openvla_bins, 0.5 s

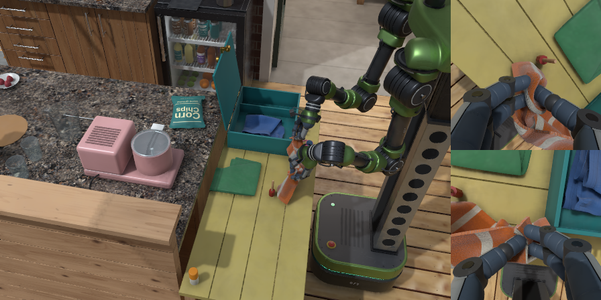R 301 -59 1852, -30 63 72, -1 -76 65, 0, tips 0 -8 144, 12 6 147, -12 8 146. L 269 96 1703, -29 63 72, -53 -73 42, 0, tips 0 15 144, 12 -2 146, -12 -1 146. Base. Camera 1472, -1 -70 -72

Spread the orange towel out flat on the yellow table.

129 128 128 128 128 128 0 128 128 128 128 128 128 128 128 128 128 128 128 128 128 128 0 128 128 128 128 128 128 128 128 128 128 128 128
